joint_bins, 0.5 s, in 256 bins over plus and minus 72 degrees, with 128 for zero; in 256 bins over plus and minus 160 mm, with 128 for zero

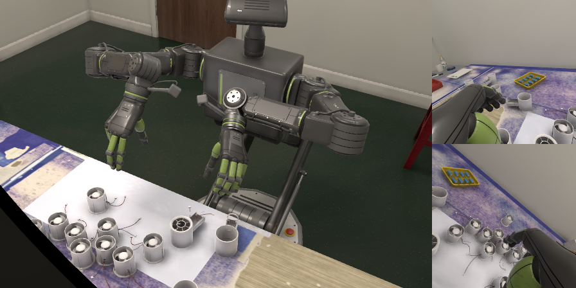R joints 104 32 -76 98 -109 94 -117, 527 -102 222, 0 0 -100, 100 0 0, 96, tips 15 -12 123, 23 106 124, 6 106 125, -10 40 66, -21 39 60. L joints 107 34 -92 129 -131 108 -41, 481 116 189, 53 -17 -83, -66 -70 -27, 79, tips 15 0 124, 21 -94 125, 4 -93 125, -12 -95 122, -28 -95 107. Torso joints 227. Camera 1228 526 941, -71 -38 -60, -49 87 2

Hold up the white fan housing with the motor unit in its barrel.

128 128 128 128 128 128 128 255 128 128 128 128 128 128 128 128 128 128 128 128 128 128 128 130 94 100 114 131 139 195 210 128 128 128 128 128 128 128 128 128 128 128 128 128 128 128 128
